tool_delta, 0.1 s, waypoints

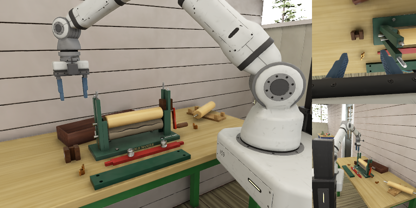R -294 149 745, -1 100 0, 87 1 49, 67. Base. Camera 390, -1 24 97, 100 2 0

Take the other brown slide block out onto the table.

R500512471500500500500 B500500500
